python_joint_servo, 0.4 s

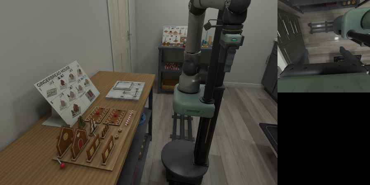R joints -52 6 55 91 -5 86 107, -51 413 394, 0 0 -100, 0 -100 0, 110. Torso joints 520. Base. Camera 138 1137 620, 21 -86 -47, -98 -22 -2
arm.servo_j([-0.906, 0.101, 0.959, 1.588, -0.083, 1.496, 1.869])
arm.gripper.move(0.110)
torso.move(0.520)
base.move(0.000, 0.000, 0.000)

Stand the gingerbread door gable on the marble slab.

base.move(0.000, 0.122, 0.003)
